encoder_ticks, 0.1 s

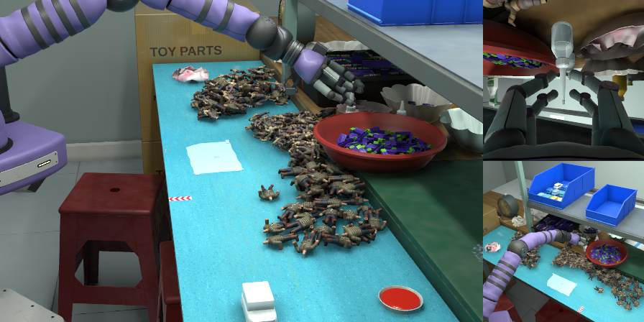R joints -52 59 -4 57 -68 23 -6, 680 580 94, 80 33 -50, -38 92 0, 20, tips 18 -19 146, 18 17 146, -18 17 146, -18 -17 146. Torso joints 402. Camera 1330 -744 520, -55 75 -38, 81 59 1
1460,2716,2001,2691,1272,2310,1981,20,18,-19,146,18,17,146,-18,17,146,-18,-17,146,402

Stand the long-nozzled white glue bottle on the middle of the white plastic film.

1457,2716,2002,2691,1273,2313,1980,22,18,-19,147,18,19,147,-18,19,147,-18,-19,147,402
